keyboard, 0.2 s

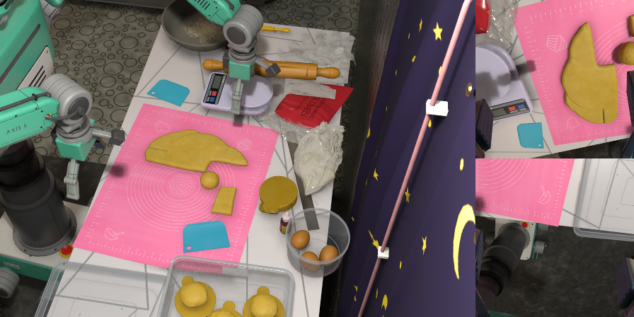R -317 1049 798, 0 100 0, -27 0 -96, 116. L 7 1147 1117, 0 100 0, -27 0 -96, 116. Base. Camera 1340, 0 78 62, 100 0 0

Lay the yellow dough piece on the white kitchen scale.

R> s1 L> s1 B 0 -1 0.0
